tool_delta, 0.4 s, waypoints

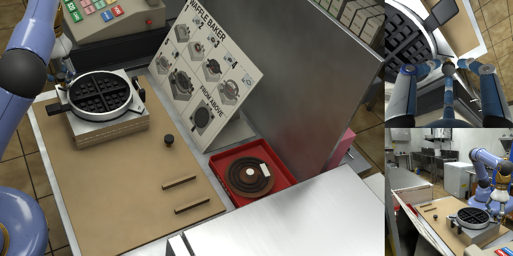R -319 808 901, 0 100 0, -80 0 60, 38, tips 0 -27 146, 24 14 146, -23 13 146. Base. Camera 938, 6 74 67, 100 -8 0

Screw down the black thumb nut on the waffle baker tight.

R500500501500500392501t500500500i500500500m500500500 B500500500
